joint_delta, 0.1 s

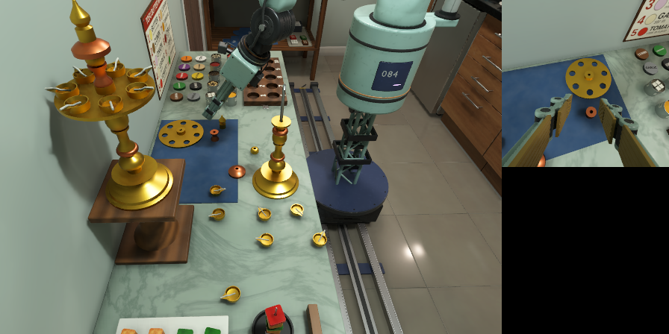R joints 52 48 124 -106 30 -15, 346 -657 162, -21 -50 -84, -92 38 1, 54. Torso joints 274. Camera 1197 -564 726, -71 2 -70, 3 100 1

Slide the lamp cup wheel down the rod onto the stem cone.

R519540446550528484500
